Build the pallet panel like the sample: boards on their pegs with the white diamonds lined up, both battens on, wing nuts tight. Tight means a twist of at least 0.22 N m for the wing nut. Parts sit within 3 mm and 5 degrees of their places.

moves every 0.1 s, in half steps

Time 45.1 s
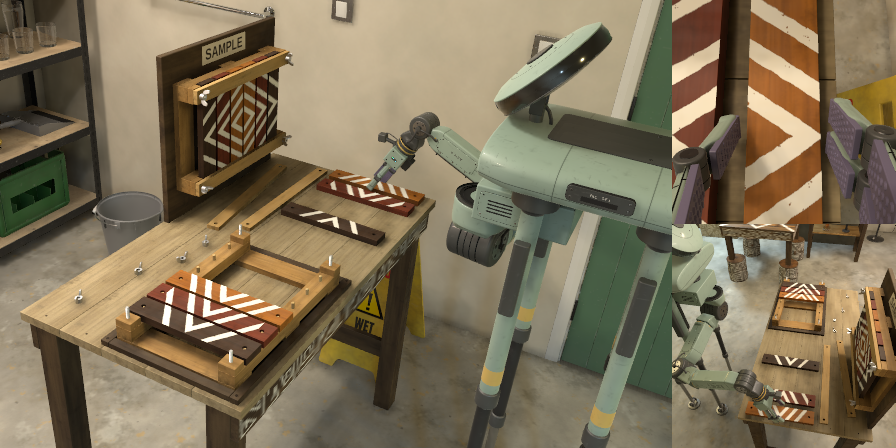C530 R548746750454586523545500589064e641725682

hold
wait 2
R498500499500500500476
hold
R500500500
hold
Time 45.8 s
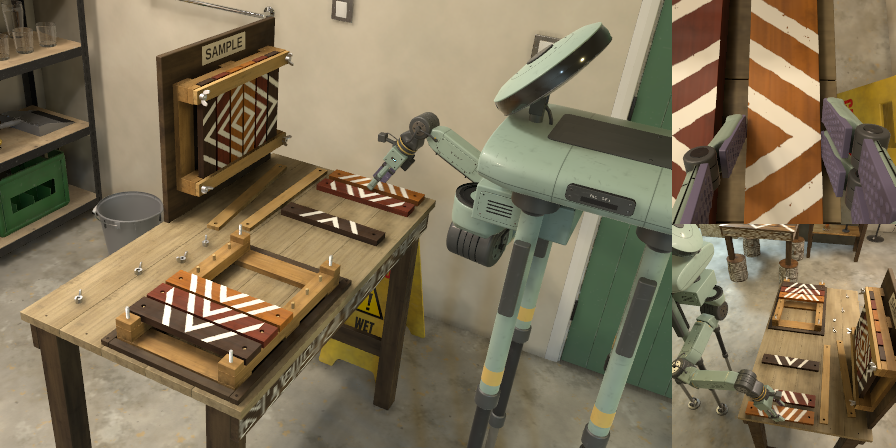C530 R548746750454586523545500589055e641725682

hold
hold
hold
hold
R500494500
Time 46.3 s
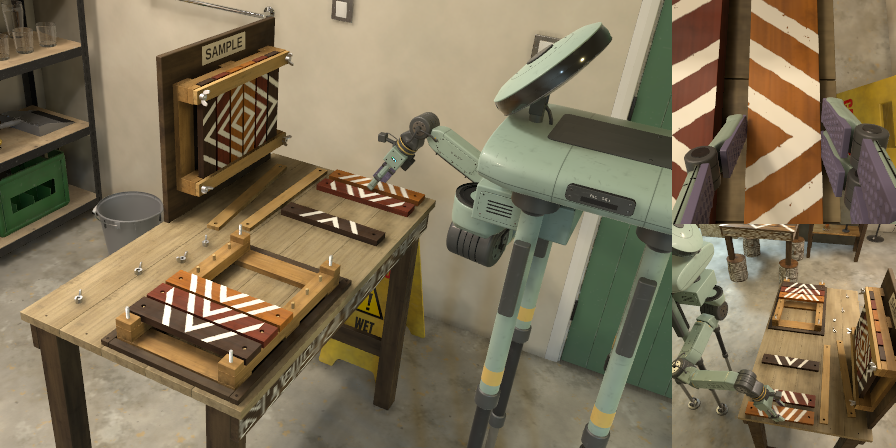C530 R548746750454586523545500589054e641725682

R500472500
R497444494
R488414477
R476398454
R461412424
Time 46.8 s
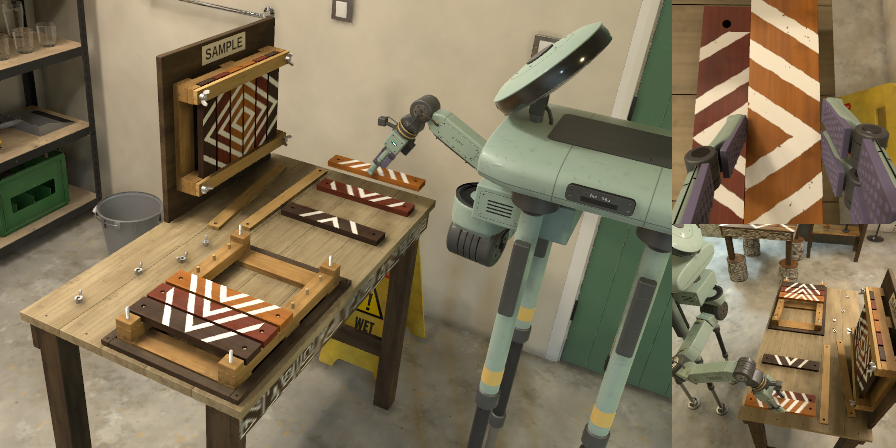C530 R546729745454586523545500589054e640716684

R451438402
R443464388e489486507
R441480384
R439492383
R438498380
